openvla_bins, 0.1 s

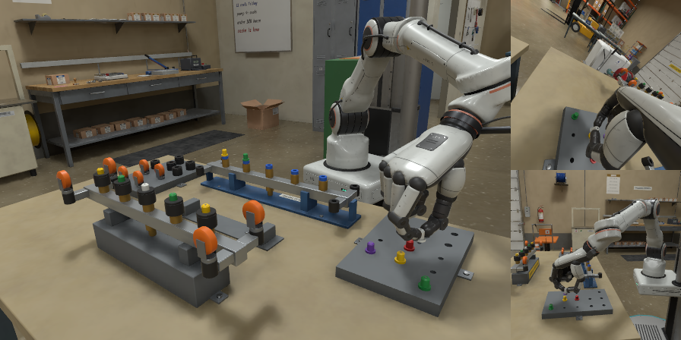R 277 117 616, -4 95 30, -91 9 -41, 0, tips 25 51 154, 26 79 156, 9 62 93, -14 58 83, -30 58 75. Base. Camera 402, -5 -94 -33

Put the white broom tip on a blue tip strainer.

118 118 139 128 128 127 0 128 128 128 128 128 128 128 129 128 128 128 128 128 128 127 128 128 128
